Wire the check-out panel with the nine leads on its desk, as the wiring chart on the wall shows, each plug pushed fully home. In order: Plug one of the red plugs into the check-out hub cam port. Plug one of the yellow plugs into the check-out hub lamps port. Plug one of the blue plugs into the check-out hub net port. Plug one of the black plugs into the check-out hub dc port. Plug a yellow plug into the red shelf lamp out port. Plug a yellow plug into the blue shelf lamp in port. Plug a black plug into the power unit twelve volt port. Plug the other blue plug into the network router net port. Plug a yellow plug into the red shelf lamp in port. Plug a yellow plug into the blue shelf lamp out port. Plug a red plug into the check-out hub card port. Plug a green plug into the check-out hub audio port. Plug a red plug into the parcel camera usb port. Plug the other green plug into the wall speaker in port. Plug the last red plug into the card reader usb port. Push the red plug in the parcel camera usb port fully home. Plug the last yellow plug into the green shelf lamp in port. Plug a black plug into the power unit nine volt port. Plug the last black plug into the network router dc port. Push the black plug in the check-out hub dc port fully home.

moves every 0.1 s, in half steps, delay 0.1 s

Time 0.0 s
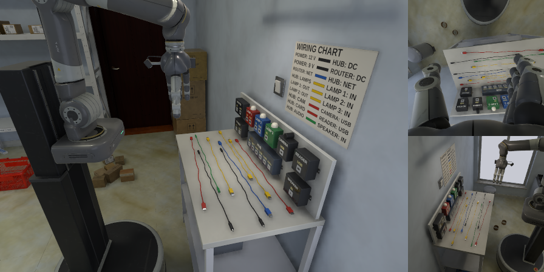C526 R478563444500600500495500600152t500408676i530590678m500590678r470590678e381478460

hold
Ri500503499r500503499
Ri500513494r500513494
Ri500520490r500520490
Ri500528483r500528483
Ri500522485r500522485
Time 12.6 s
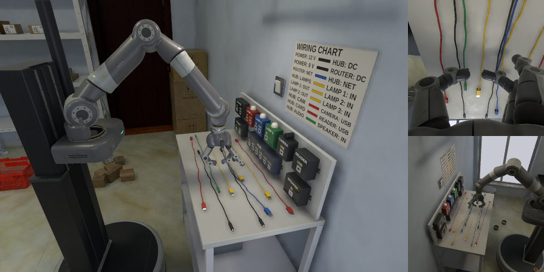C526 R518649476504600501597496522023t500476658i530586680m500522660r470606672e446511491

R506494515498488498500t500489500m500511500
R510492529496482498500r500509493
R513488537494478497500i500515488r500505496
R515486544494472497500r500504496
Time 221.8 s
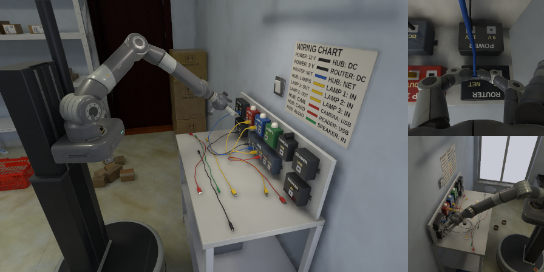C526 R548624576576562521478495597008t500481659i530627655m500512661r470626655e419525534

Rt500498500m500501500
R498498500t500497500m500503500
R494490499t500496500m500505500
R489480495t500493500m500510500
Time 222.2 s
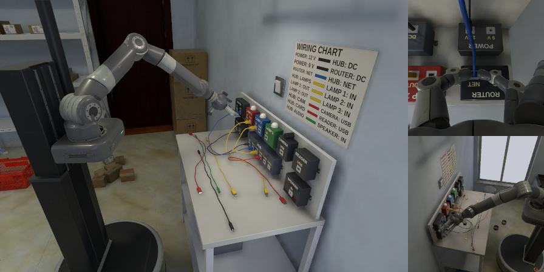C526 R548623577576562521477495597011t500479659i530627655m500513661r470626655e419525534

R487476494499500506500t500497499i500499501m500508499r500499501
R487476495497498512500t500499499e462508523
R486472500496496519500i500498501e466510522
R485470496495494525500i500499501r500499501e478508515
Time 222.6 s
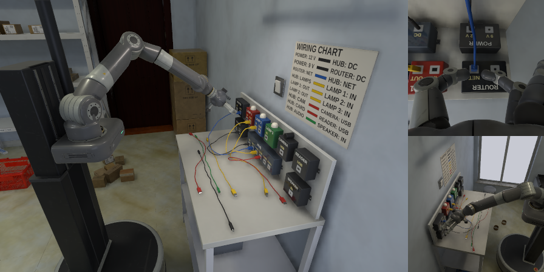C526 R545618576572567521476495597023t500475658i530626656m500522660r470626656e414523536

R485468492495494527500t500501500
R485470494495496527500
R489476493495498523500
R491482495496496517500
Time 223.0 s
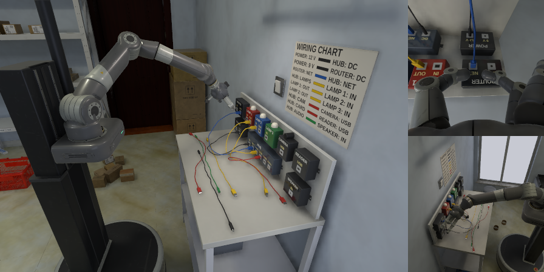C526 R541612575557579521474493596023t500476658i530625656m500522660r470625657e411523537

R496488497497498512500
R498492496499500508500
R498496498498500504500
hold
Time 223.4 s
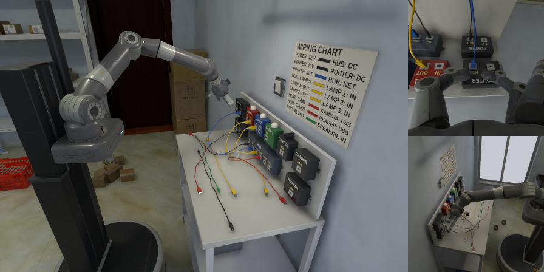C526 R540610574550584520473493596023t500476658i530625657m500522660r470625657e414523536

R498498500500498502500
hold
hold
hold
